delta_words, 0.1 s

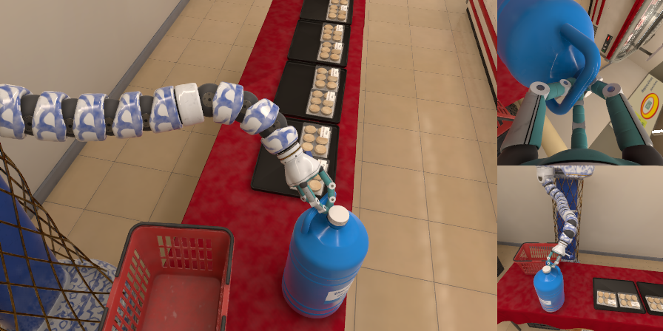R 205 783 580, 57 65 -50, 49 -76 -43, 0, tips 0 -13 145, 6 0 143, -4 -1 144. Camera 1194, 1 74 68, 100 -2 0

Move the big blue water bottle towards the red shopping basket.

R right 22 up 13 near 20 tipaway 0 open 18t500519488i477490481m525489479
